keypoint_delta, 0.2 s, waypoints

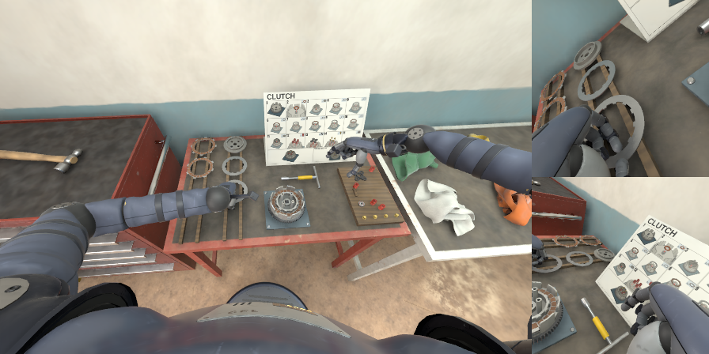R 250 506 413, -35 93 -11, -62 -14 77, 54, tips 15 0 124, 15 94 125, 6 44 74, -10 40 66, -21 39 60. L -128 669 354, 0 100 -5, 7 -5 -100, 3, tips 18 -33 106, 19 -58 107, 7 -44 68, -10 -40 61, -21 -40 55. Base. Camera 1475, 0 81 58, 100 0 0

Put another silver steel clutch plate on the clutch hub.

R500500501497500502503501496t500500500m500499499r500500500l501500500 L500502500499501505500500496t499498499i500504499m500500501r500500500l500500501 B500500500
